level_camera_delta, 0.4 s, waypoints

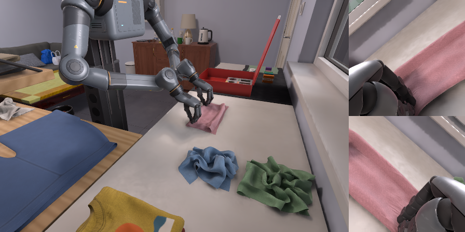R 83 417 765, 8 100 -2, 94 -8 -33, 0, tips 16 41 124, 24 53 126, 6 53 124, -13 52 121. L 166 422 947, 11 99 -8, -89 13 44, 0, tips 16 -44 123, 24 -56 125, 6 -54 125, -13 -48 121. Base. Camera 1199, 0 47 88, 100 0 0

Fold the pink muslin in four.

R501491498502500506510t500490500i501508498m500509500r499510500 L500502501500500500500t501494499i499508498m500506499r500501500 B500500500
